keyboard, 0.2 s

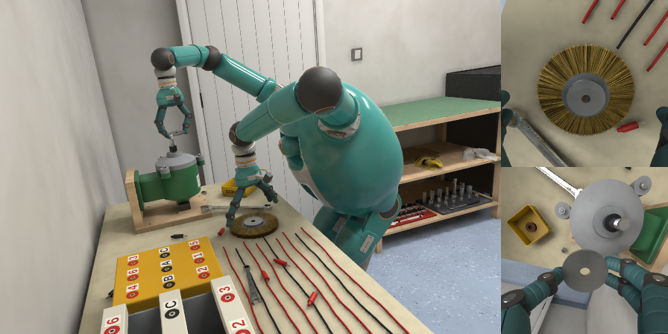R -277 218 1203, 0 100 1, -83 1 -56, 45, tips 0 -31 145, 12 32 146, -12 31 146. L -45 436 970, 0 100 0, -68 0 -73, 126, tips 0 93 134, 12 -92 135, -12 -92 135. Base. Camera 1282, -3 29 96, 99 12 0

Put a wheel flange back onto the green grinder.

R> a8 r13 s17 e13 x15
